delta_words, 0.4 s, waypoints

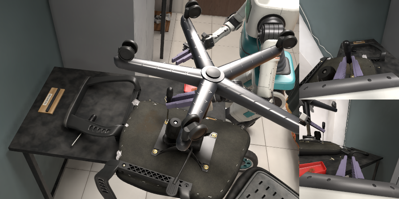R 156 1016 1276, -74 0 -67, -67 0 74, 18. L 96 893 856, -93 37 7, 8 1 100, 21. Base. Camera 1845, 1 72 70, 100 -2 0

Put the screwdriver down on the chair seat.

R down 1 near 1 ccw 1 L left 3 up 13 tipnear 2 ccw 4 tipright 2 close 21 B500500500
